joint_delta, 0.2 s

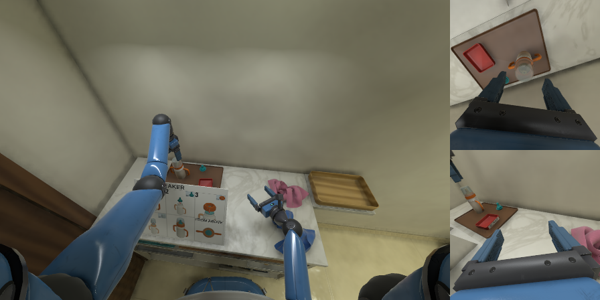R joints 11 -18 106 65 -41 109, 508 -167 128, 85 43 -30, 45 -89 0, 94. L joints 6 49 55 0 -103 -45, 699 283 209, 3 0 -100, 62 79 1, 76. Torso joints 791. Base. Camera 111 0 858, 69 0 -72, 0 -100 0

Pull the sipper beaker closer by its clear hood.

R500500500501500499500 L499509455498521501500 B500500500
